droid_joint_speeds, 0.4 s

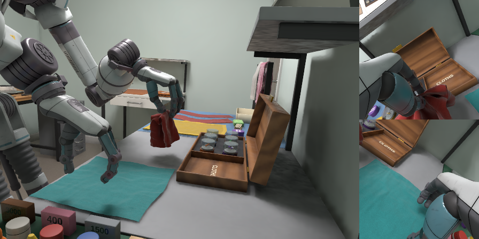R joints 87 79 -120 135 10 -59 97, 433 -330 855, 0 1 -100, 99 -15 0, 75, tips 21 11 153, 30 105 155, 6 106 155. L joints 34 22 -48 124 -5 -80 45, 583 -33 937, 28 -6 -96, -94 18 -28, 0, tips 22 -48 152, 30 -69 154, 5 -67 154. Torso joints 541. Camera 648 -844 1096, -3 98 -22, 100 5 6

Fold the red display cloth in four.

[0.00, 0.00, 0.00, 0.00, 0.00, 0.00, 0.00, 0.37, 0.000, 0.000, 0.000, 0.000, 0.000, 0.000, 0.000, 0.000, 0.000, -0.01, 0.14, 0.18, 0.10, 0.49, -0.30, -0.11, 1.00, 0.000, 0.000, 0.000, 0.000, 0.000, 0.000, 0.000, 0.000, 0.000, 0.000]
